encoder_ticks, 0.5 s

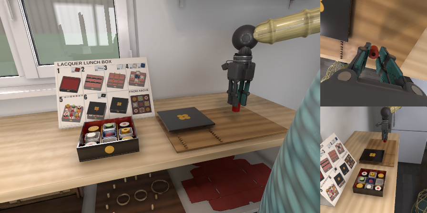R joints 125 41 61 113 -68 -77 55, 661 -140 114, -1 0 -100, 14 -99 0, 25. Torso joints 525. Base. Camera 29 233 356, 93 -10 -36, -11 -99 -3
3468,2519,2743,3339,1278,1173,2674,25,525,0,0,2048

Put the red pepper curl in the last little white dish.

3461,2408,2779,3333,1309,1199,2769,22,526,0,0,2048
